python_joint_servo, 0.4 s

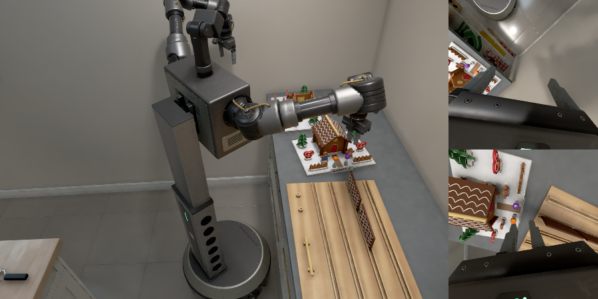R joints 110 40 -127 97 -65 12 -34, 543 -352 202, 0 0 -100, -2 -100 0, 24. L joints -31 130 24 114 -63 25 139, 441 454 333, 0 0 -100, 0 100 0, 110. Torso joints 907. Base. Camera -454 -991 1189, 36 65 -67, 83 -56 -10
right.servo_j([1.911, 0.694, -2.211, 1.686, -1.129, 0.207, -0.600])
right.gripper.move(0.024)
left.servo_j([-0.543, 2.271, 0.417, 1.985, -1.099, 0.434, 2.426])
left.gripper.move(0.110)
torso.move(0.907)
base.move(0.000, 0.000, 0.000)

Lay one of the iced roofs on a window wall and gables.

right.servo_j([1.904, 0.854, -2.216, 1.790, -1.144, 0.123, -0.972])
left.servo_j([-0.542, 2.272, 0.418, 1.986, -1.100, 0.435, 2.428])
